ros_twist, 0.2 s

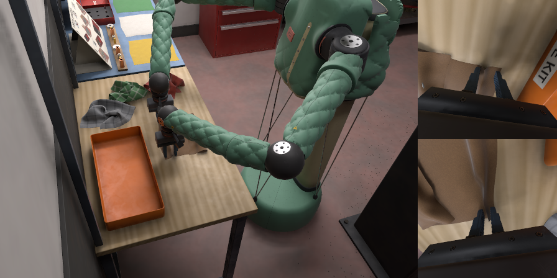R 740 -39 863, 0 0 -100, 100 1 0, 15. L 750 174 863, 0 0 -100, 100 0 0, 32. Base. Camera 967 1176 2011, -25 -65 -72, -95 31 5

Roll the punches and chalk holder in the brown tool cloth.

right_twist: {linear: {x: -0.022, y: -0.001, z: 0.001}, angular: {x: 0.00, y: 0.00, z: 0.00}}
right_gripper: {position: 0.015}
left_twist: {linear: {x: -0.017, y: 0.000, z: 0.001}, angular: {x: -0.01, y: 0.02, z: 0.00}}
left_gripper: {position: 0.022}
cmd_vel: {linear: {x: 0.000, y: 0.000}, angular: {z: 0.00}}
